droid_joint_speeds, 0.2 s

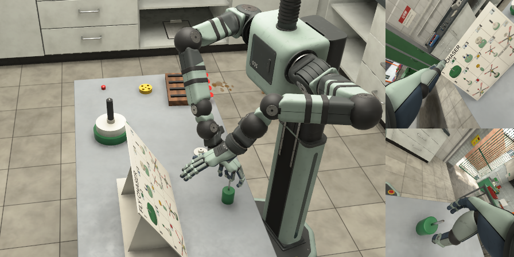R joints 98 -15 43 89 3 -16 -96, 307 162 107, 0 0 -100, -49 87 0, 62, tips 12 2 104, 20 76 105, 5 77 105, -8 34 55. L joints 151 71 34 120 52 2 -60, 469 320 320, 0 0 -100, -97 26 0, 25, tips 47 -87 62, 23 -120 81, 4 -129 85, -15 -122 82. Torso joints 811. Base. Camera 1000 1224 1292, -36 -70 -61, -90 43 4

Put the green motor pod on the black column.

[-0.37, -0.01, -0.04, -0.27, 0.11, 0.02, -0.25, 0.23, 0.000, 0.000, 0.000, 0.000, 0.000, 0.000, 0.000, 0.000, 0.000, 0.000, 0.000, 0.000, -0.01, 0.00, 0.00, 0.00, -0.01, 0.01, 0.00, 0.70, 0.000, 0.000, 0.000, 0.000, 0.000, 0.000, 0.000, 0.000, 0.000, 0.000, 0.000, 0.000, 0.005, 0.000, 0.000, 0.00]
